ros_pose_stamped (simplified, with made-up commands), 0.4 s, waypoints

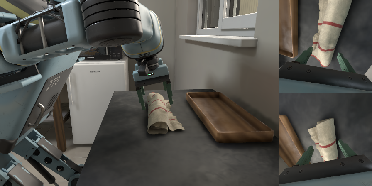R 470 -89 79, 20 1 -98, -98 0 -20, 82. L 471 93 78, 20 0 -98, -98 0 -20, 82. Base. Camera 423 -772 309, -1 96 -27, 100 1 -2
right_pose: {position: {x: 0.4701, y: -0.0886, z: 0.0792}, orientation: {x: -0.702, y: 0.705, z: -0.068, w: 0.073}}
right_gripper: {position: 0.0823}
left_pose: {position: {x: 0.4710, y: 0.0925, z: 0.0783}, orientation: {x: -0.703, y: 0.704, z: -0.071, w: 0.073}}
left_gripper: {position: 0.0823}
base: {forward: 0.0000, left: 0.0000, turn_left: 0.000}

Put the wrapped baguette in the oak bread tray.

right_pose: {position: {x: 0.4677, y: -0.0882, z: 0.0783}, orientation: {x: -0.702, y: 0.704, z: -0.071, w: 0.075}}
left_pose: {position: {x: 0.4680, y: 0.0920, z: 0.0776}, orientation: {x: -0.703, y: 0.704, z: -0.072, w: 0.075}}
base: {forward: 0.0000, left: 0.0002, turn_left: 0.000}
